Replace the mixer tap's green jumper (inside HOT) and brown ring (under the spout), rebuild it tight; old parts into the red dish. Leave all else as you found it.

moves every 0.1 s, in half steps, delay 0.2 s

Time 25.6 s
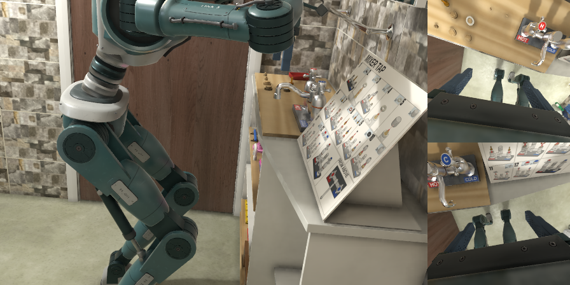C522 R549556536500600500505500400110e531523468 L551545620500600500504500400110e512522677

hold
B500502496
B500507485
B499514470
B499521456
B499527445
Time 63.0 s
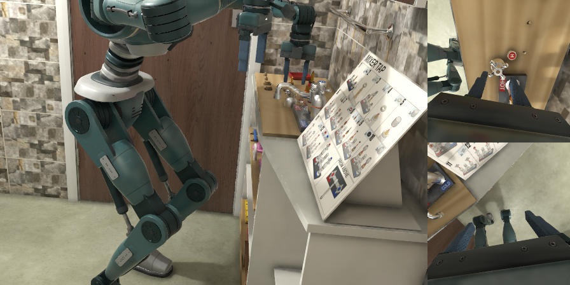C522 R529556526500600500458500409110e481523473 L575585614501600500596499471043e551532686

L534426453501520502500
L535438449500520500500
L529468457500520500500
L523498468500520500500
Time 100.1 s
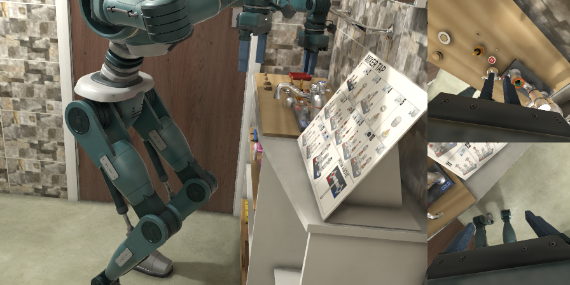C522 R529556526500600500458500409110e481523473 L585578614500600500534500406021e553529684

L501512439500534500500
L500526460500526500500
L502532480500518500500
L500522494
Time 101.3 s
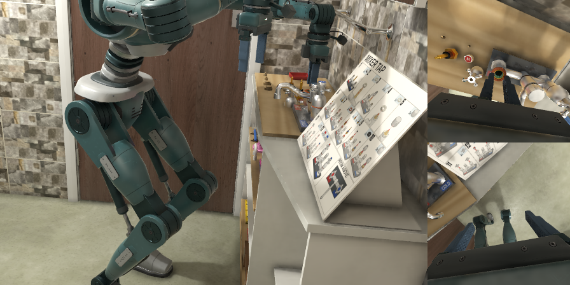C522 R529556526500600500458500409110e481523473 L586584599500600500504500400021e560532670

L500512500
hold
L500500500
L500500500500500500480
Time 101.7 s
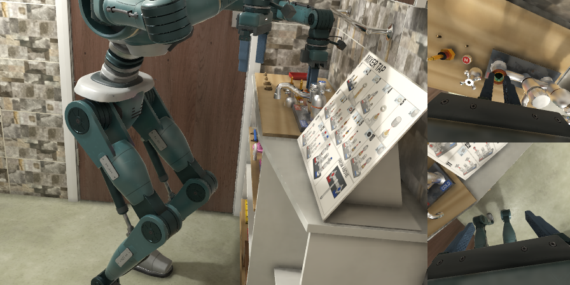C522 R529556526500600500458500409110e481523473 L585588599500600500504500400021e559533670

hold
hold
hold
hold
hold
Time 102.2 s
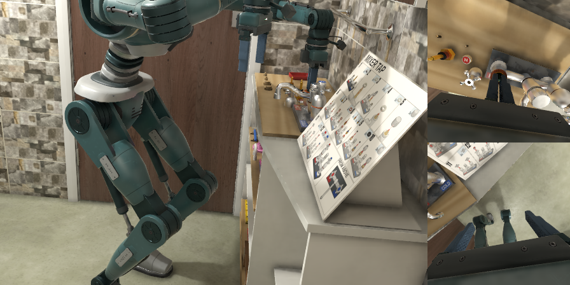C522 R529556526500600500458500409110e481523473 L585588599500600500504500400005e559533670

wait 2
L500474500
L500446503500502500500
L502434512
L501442526500502500500
L504460557501502502500e482478544
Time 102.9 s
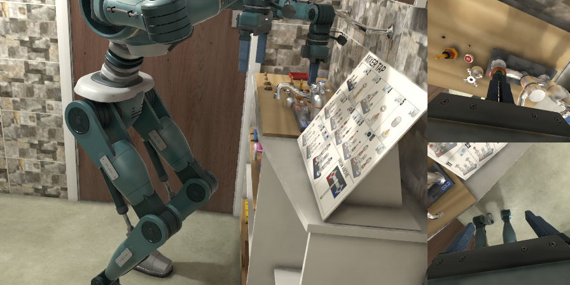C522 R529556526500600500458500409110e481523473 L585582599501600500504500400005e559531670

L507480589501502502500e467482570
L507494607500502500500
L506502610500502500500
L508508611501504502500
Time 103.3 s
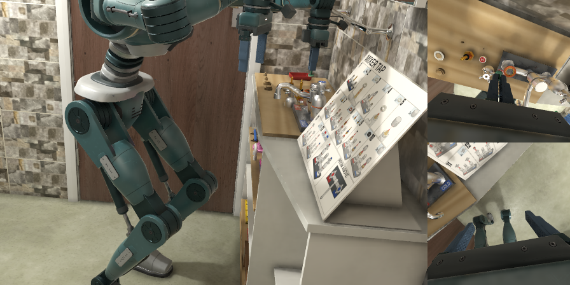C522 R529556526500600500458500409110e481523473 L586573610500600500502500400005e556527679

L508510611
L506512610500502500500
L506514610500502500500
L508516609
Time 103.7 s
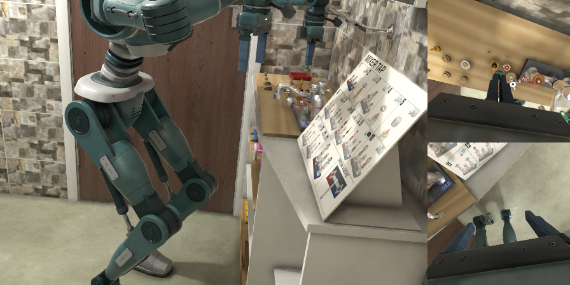C522 R529556526500600500458500409110e481523473 L588574634500600500500500400005e544527695

L508518611502502499500
L506520610502504499500
L508520609
L508522609500502500500
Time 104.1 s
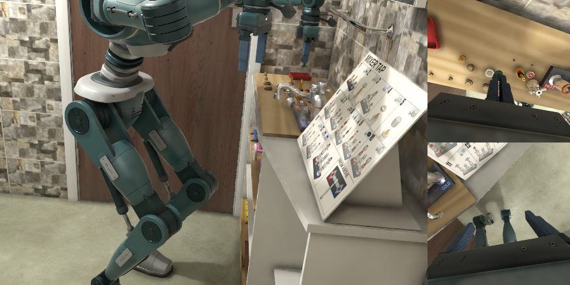C522 R529556526500600500458500409110e481523473 L590578657500600499499499400005e532526706

L507524607500502500500
L506526610502502499500
L507528607502502499500
L507532604500504500500
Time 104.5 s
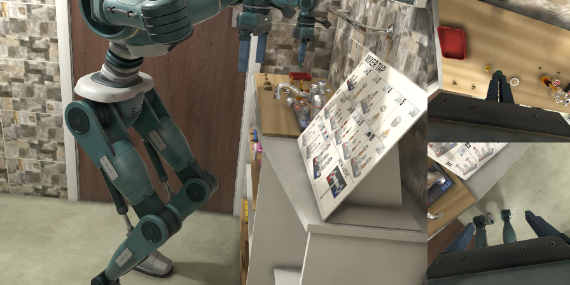C522 R529556526500600500458500409110e481523473 L592583681500600499497499400005e523525712

L506536597
L504538567503502500500
L503536537
L502522512
